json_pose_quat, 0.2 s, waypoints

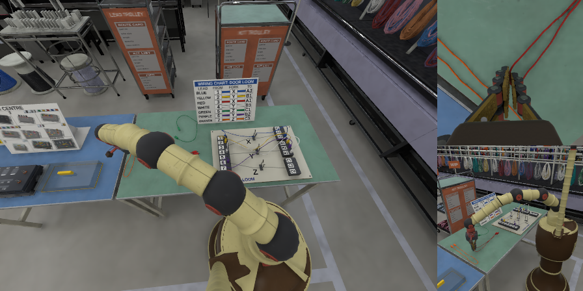R 607 544 52, 11 -14 -98, -80 -60 0, 2. Base. Head -13 57. Camera 47 185 895, 52 -12 -84, -22 -98 1
{"arm": {"position": [0.607, 0.544, 0.052], "rotation": [0.037, 0.891, -0.446, 0.079], "gripper": 0.002}, "base": [0.000, 0.000, 0.000], "head": [-0.219, 0.999]}

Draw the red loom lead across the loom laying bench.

{"arm": {"position": [0.607, 0.545, 0.052], "gripper": 0.030}}
